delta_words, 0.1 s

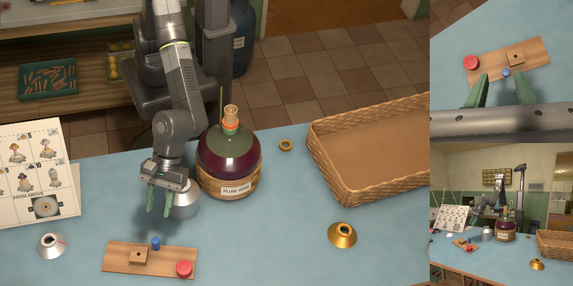R -137 1059 633, -18 84 -51, -95 0 33, 38. Base. Camera 1230, 0 78 62, 100 -1 0

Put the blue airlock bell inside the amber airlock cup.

R left 11 down 46 near 16 cw 1
